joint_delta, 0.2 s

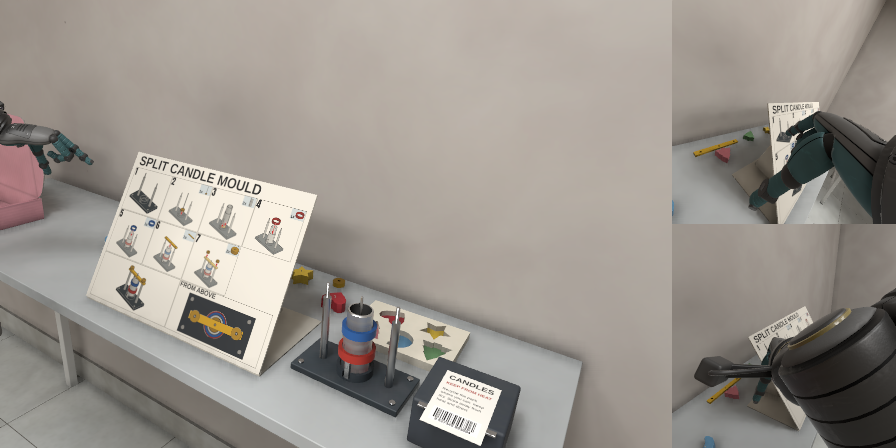R joints 0 -15 19 139 114 -63 -33, 400 -55 1042, 49 -23 -84, 8 -95 31, 60, tips 13 -11 103, 13 88 104, 5 37 63. Torso joints 526. Base. Camera -358 -776 1313, 91 22 -36, 26 -96 7

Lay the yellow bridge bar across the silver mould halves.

R517545481477459532457490t500508500i500490497m501500500 B500500500
